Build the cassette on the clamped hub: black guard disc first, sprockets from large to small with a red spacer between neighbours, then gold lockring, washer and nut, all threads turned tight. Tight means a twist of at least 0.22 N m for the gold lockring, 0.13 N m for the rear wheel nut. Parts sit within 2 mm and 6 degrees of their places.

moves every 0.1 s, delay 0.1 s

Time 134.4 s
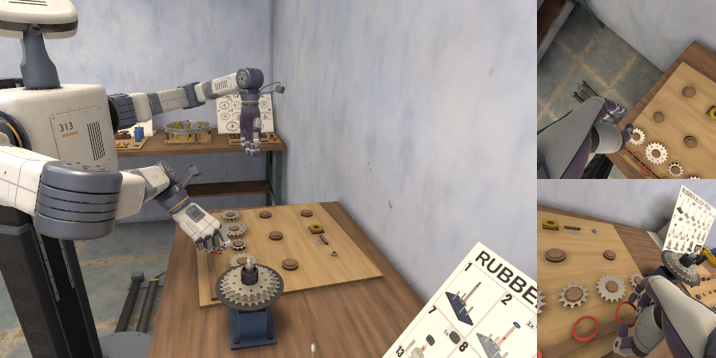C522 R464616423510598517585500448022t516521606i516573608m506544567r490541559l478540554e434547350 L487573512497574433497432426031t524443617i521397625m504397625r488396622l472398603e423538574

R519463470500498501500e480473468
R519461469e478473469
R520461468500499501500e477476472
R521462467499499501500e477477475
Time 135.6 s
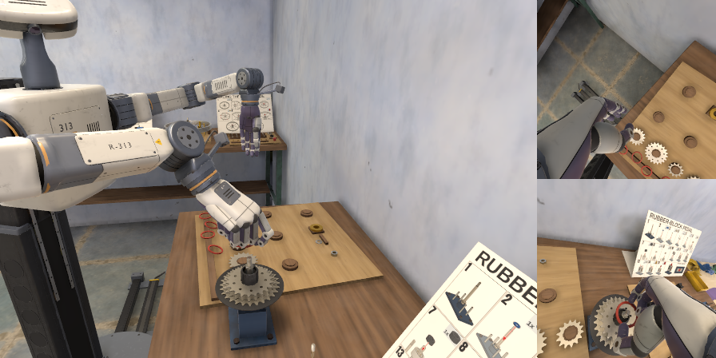C522 R488587381506598517588503453022t516521606i516573608m506544567r490541559l478540554e409529322 L487573512497574433497432426031t524443617i521397625m504397625r488396622l472398603e423538574

R504525494
R501520499e502505501
R500515500
R500508500
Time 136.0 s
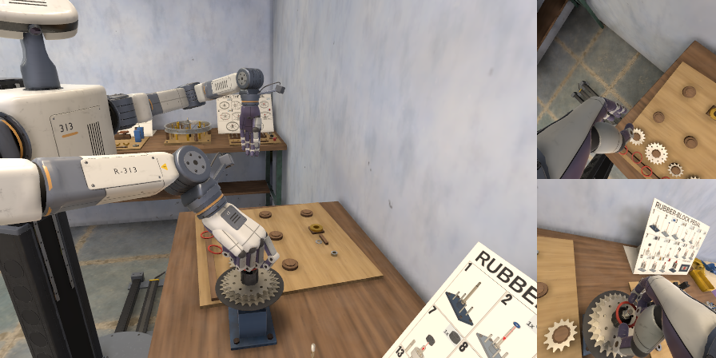C522 R490596378505599516589503454022t516521606i516573608m506544567r490541559l478540554e409534321 L487573512497574433497433426031t524443617i521397625m504397625r488396622l472398603e423539574

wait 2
L500500500
hold
R500501500
R500503500
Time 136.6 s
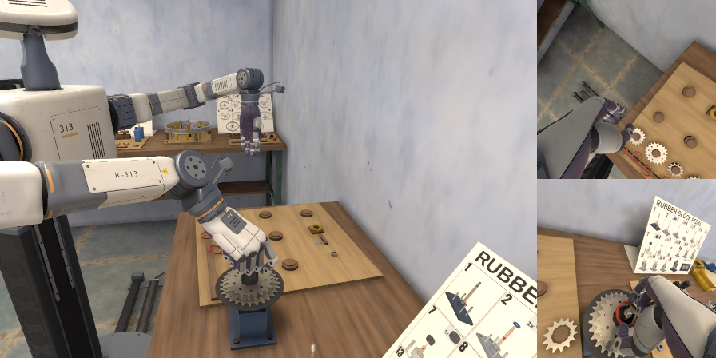C522 R490598378505599516589503454022t516521606i516573608m506544567r490541559l478540554e409534321 L487573512497574433497432426031t524443617i521397625m504397625r488396622l472398603e423539574

R500504500499500500500
R501504500
R501503500
R500503500
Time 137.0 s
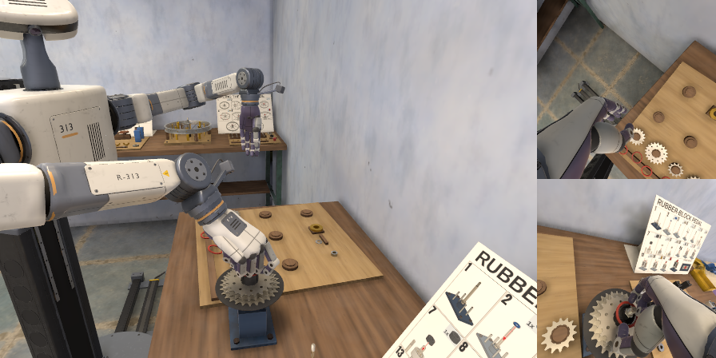C522 R490599378505599515589502454022t516521606i516573608m506544567r490541559l478540554e409535321 L487573512497574433497432426031t524443617i521397625m504397625r488396622l472398603e423539574

R499504500
R499506500
R500506500t501502500
Rm500500501
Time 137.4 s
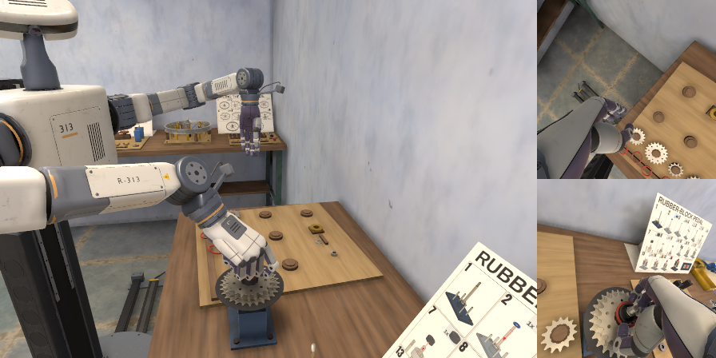C522 R490601378505599516589502454022t516521606i516573608m506544567r490541559l478540554e409536321 L487573512497574433497432426031t524443617i521397625m504397625r488396622l472398603e423539574

R500502500r500500501l500500501
R500501500t500503499
hold
hold
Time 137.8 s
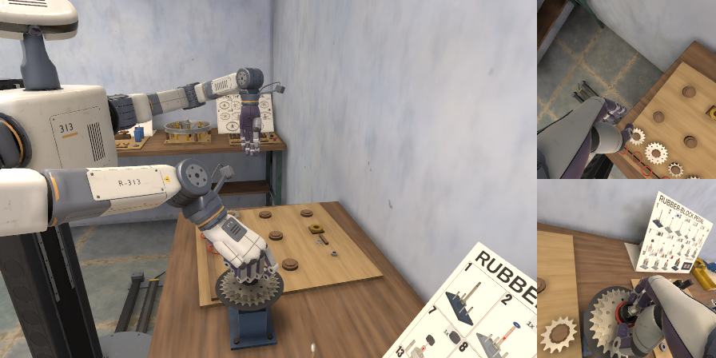C522 R490602378505599516589502454022t517521607i517572608m506544568r490541560l478540555e410536321 L487573512497574433497432426031t524443617i521397625m504397625r488396622l472398603e423539574

Rt500502499i501498499
Rt500501500i500499500
Rt500499500i500501500
Rt499496500i499503500
Rt498495501i499505500
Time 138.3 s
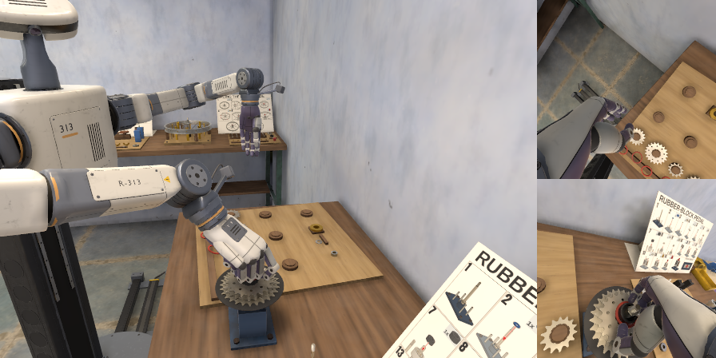C522 R490602378505599516589502454023t517521607i517573608m506544568r490541560l478540555e410536321 L487573512497574433497432426031t524443617i521397625m504397625r488396622l472398603e423539574

Rt500496501
hold
Rt501499500i500501500
hold
R500499500
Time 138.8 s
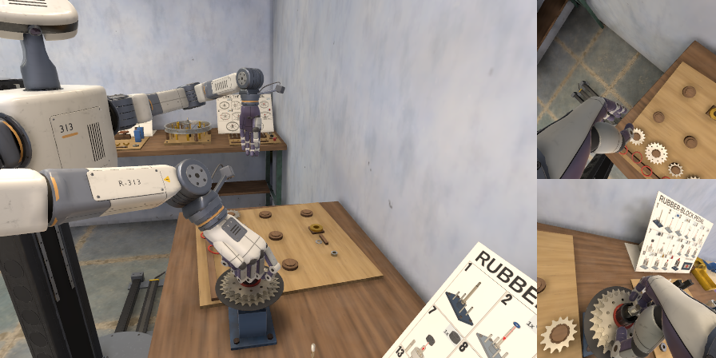C522 R490602378505599516589502454030t516515608i516578608m506544568r490541560l478540555e410536321 L487573512497574433497432426031t524443617i521397625m504397625r488396622l472398603e423539574

R500497500
R500492500
R500486500
R500478500
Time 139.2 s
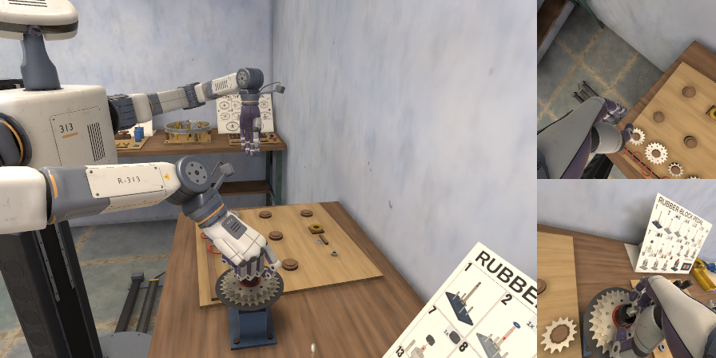C522 R490600378505599516589502454031t516515607i516578608m506544568r490541560l478540555e409536321 L487573512497574433497432426031t524443617i521397625m504397625r488396622l472398603e423539574

R500473500
R500472500m500500503r500500502l500500502e497484500
R500476500m500500505r500499503
R500484501t500501499m500500505r500498503
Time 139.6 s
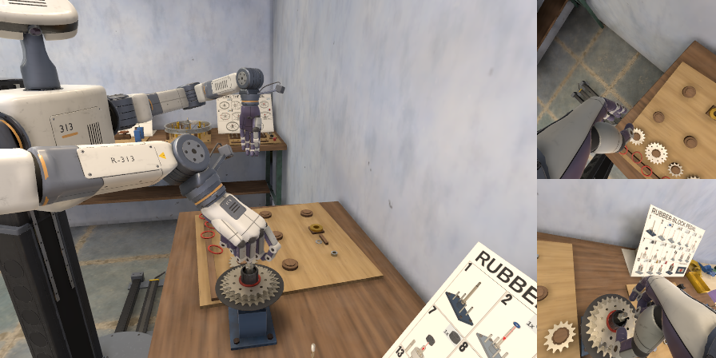C522 R490589378505599516589502454031t516515607i516578608m506544569r490541561l478540556e408531321 L487573512497574433497432426031t524443617i521397625m504397625r488396622l472398603e423539574

Rr500499503l500500502
Rm500500502
hold
Rr500500501l501500501
Rt500499501i500501501m500500501
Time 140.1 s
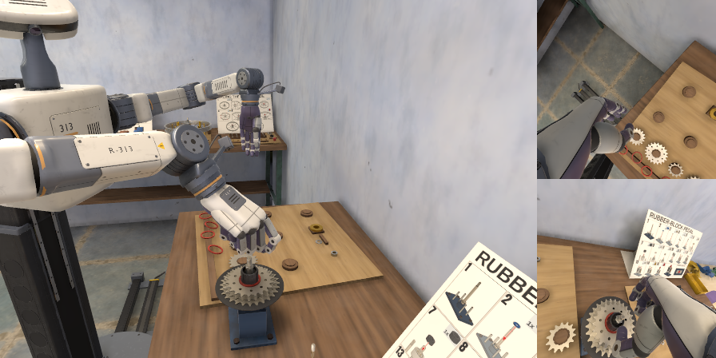C522 R490587378505599516589502454029t516516607i516578608m506544574r490540565l478540558e408529321 L487573512497574433497432426031t524443617i521397625m504397625r488396622l472398603e423539574

Rt501495508i500507510m500501512
Rt502487515i502517516m499513534l500499500
Rt498478515i505524514m499543548
Rt498478509i506517507m500558539l500499501
Rt499485503i506507502m501545518
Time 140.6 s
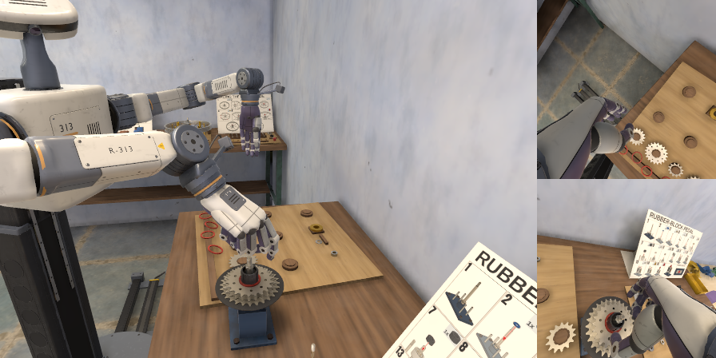C522 R490587378505599516589502454069t517499623i519600625m505566617r490540566l478540559e408529321 L487573512497574433497432426031t524443617i521397625m504397625r488396622l472398603e423539574

Rt500494500i504503500m501525502
Rt500497499m501511499l501500500
hold
hold
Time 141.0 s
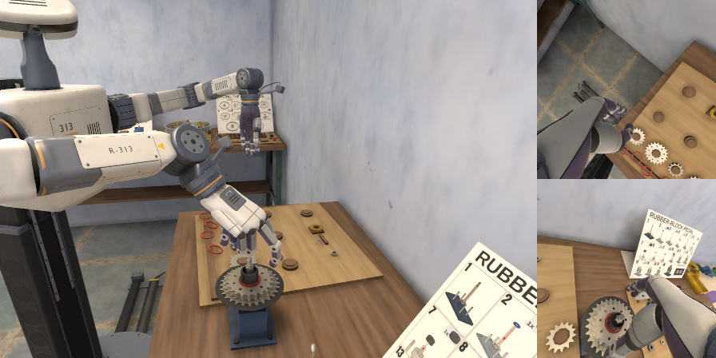C522 R490587378505599516589502454096t516489624i524605625m506603626r490540566l478539560e408529321 L487573512497574433497432426031t524443617i521397625m504397625r488396622l472398603e423539574

Rt499499500
hold
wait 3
R498498509499494500500t500514502i500490501m500491500
R496496520498488500500t500515502i500488501m500488500
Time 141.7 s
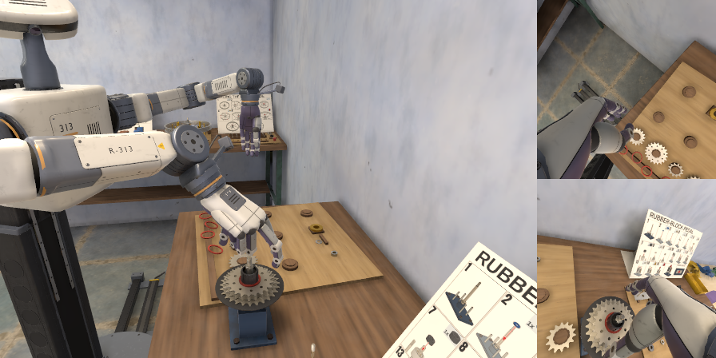C522 R490587378505599516589502454096t515488623i524604625m506606625r490540566l479539559e408529321 L487573512497574433497432426031t524443617i521397625m504397625r488396622l472398603e423539574

R493494534497484500500t500508501i500489500m500489500
R491494543497484500500t500503500i500498500m500495500
R489497553497484499500t500499500i500502500m500500499e521492520
R488501557497485499500t500504500i500499500m500498500r500501499l500500499
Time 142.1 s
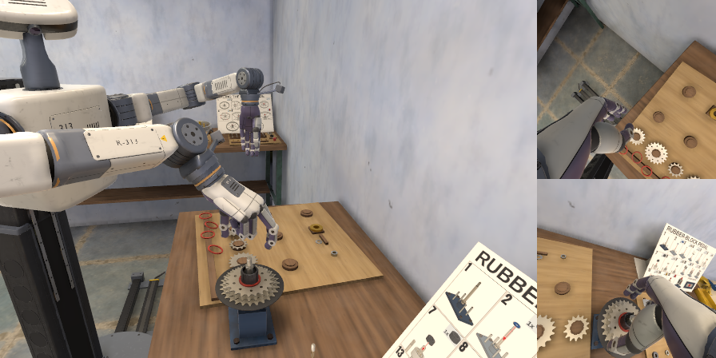C522 R488585390502599513596501472079t515500625i524592626m506594625r490540566l479539559e412528324 L487573512497574433497433426031t524443617i521397625m504397625r488396622l472398603e423539574

R487506559497485499500t500502500m500497500r500501500l500500501
R487512559497485500500t500502500i500501500m500498500l500499500
R487517558497484500500i500499500m500498500r500500501l500500501e527503533
R488521556497484499500t500503500m500498500r500500499l500500499e526506535
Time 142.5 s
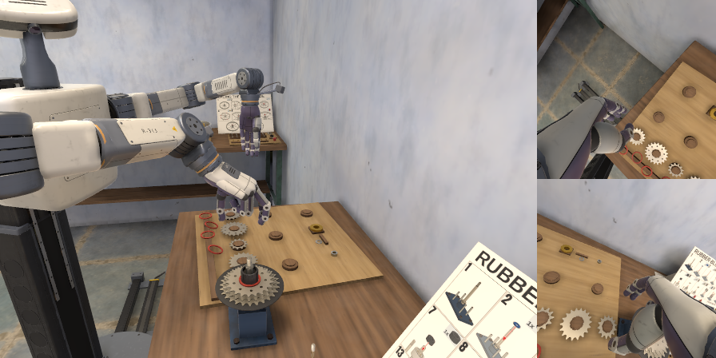C522 R483587413501600509600499492075t515502625i524592626m506592625r490541566l479539560e423527335 L487573512497574433497433426031t524443617i521397625m504397625r488396622l472398603e423538574

R488524554497485499500t500504500i500497500m500497500r500500497l501500498e524508535
R488526554497485500500t500500499i500500499m500499500r500500501l501500500e524512540
R488527554497484500500m500501500r500500501e522514541
R488527553498484499500t500497500i500501500r500500502l500500501e519516541
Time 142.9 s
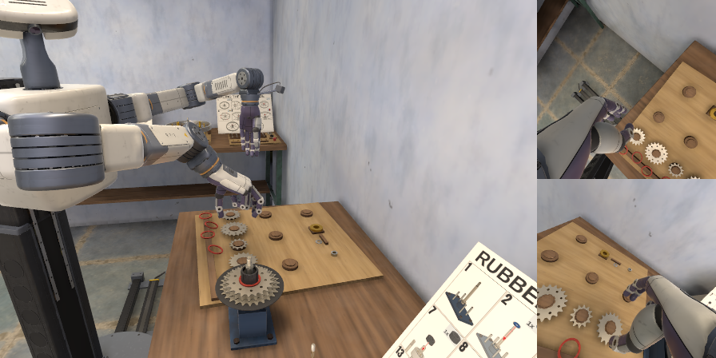C522 R479596435500600504599499514070t515505625i524591626m506590625r490540564l479539558e433530350 L487573512497574433497433426031t524443617i521397625m504397625r488396622l472398603e423538574

R488529552498485499500e516516541
R488530550498485499500
R490529544497485499500
R492528536497485499500
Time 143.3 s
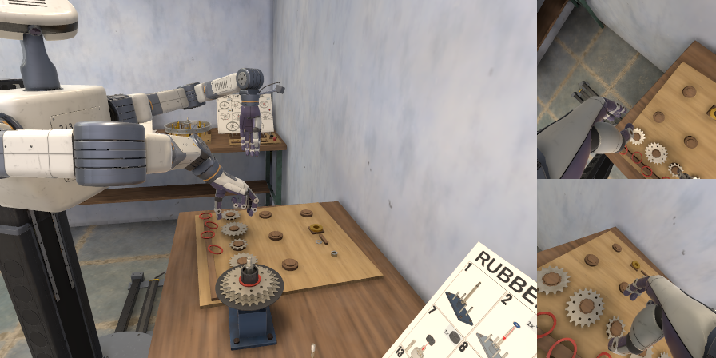C522 R475608455500600500594500535075t515502625i524592626m506591625r490540566l479539559e441536367 L487573512497574433497433426031t524443617i521397625m504397625r488396622l472398603e423539574

R495525525
R497520516500496500500
R498511508
R499504503
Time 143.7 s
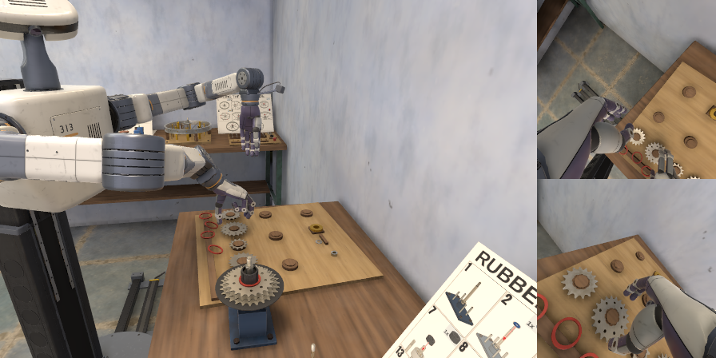C522 R473617467501600497588501547074t515502625i524592626m506591625r490540566l479539559e443543377 L487573512497574433497433426031t524443617i521397625m504397625r488396622l472398603e423539574

hold
hold
R500509498e500503502
R501517498500501499500e500507502
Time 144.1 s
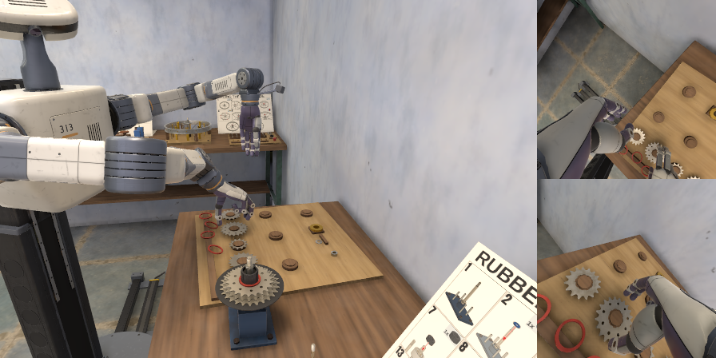C522 R472619468501600498588500548074t515502625i524592626m506591625r490540566l479539559e443544377 L487573512497574433497432426031t524443617i521397625m504397625r488396622l472398603e423539574

R501517499
R501512500
R500505500
Rm500499500
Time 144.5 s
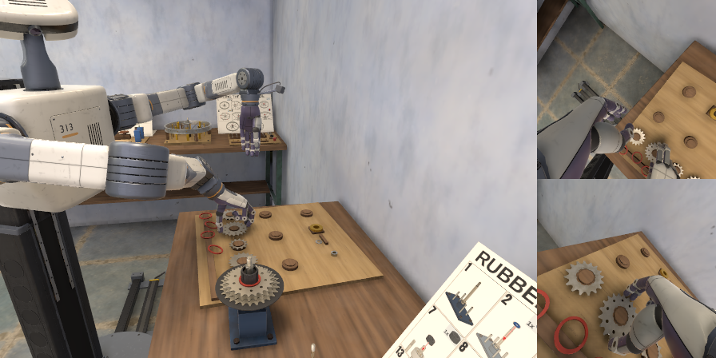C522 R473624467502600498588500547075t515502625i524592626m506591625r490540566l479539559e443547378 L487573512497574433497432426031t524443617i521397625m504397625r488396622l472398603e423539574

Rt500505500i500498500m500497500r500500499l500500499
Rr500500497l501500497
Rt500505500
Rt500509500i500496500m500495500r500500497
Rt500510500i500495500m500494500r500500497l500501498
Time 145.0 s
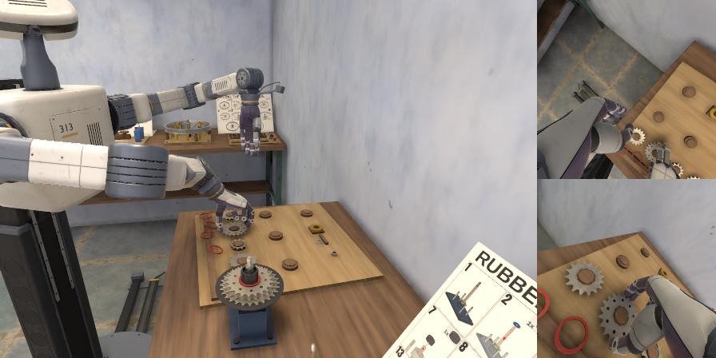C522 R473624467502600498588499547073t515503624i524592625m506591625r490540563l479539557e443547378 L487573512497574433497432426031t524443617i521397625m504397625r488396622l472398603e423539574

Rt501511500i500494500m500493500
Rt501509500i500494500m500493499r500501497l500501498
Rt501510500m500492499l500501498
R500501499t501511500i500495500r500501498
R499499500t501513499m500491499r500501498l500501498
